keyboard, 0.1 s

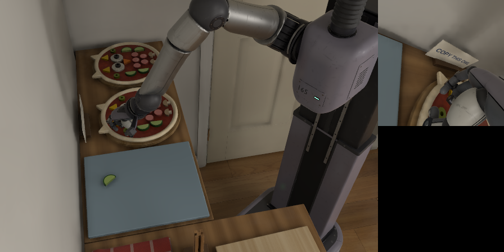R -196 938 871, -1 100 0, -87 -1 49, 14, tips 14 20 90, 14 59 92, 6 36 62, -8 34 55. Base. Camera 987, 1 72 69, 100 -1 0

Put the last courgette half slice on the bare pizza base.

> a5 s26 e2
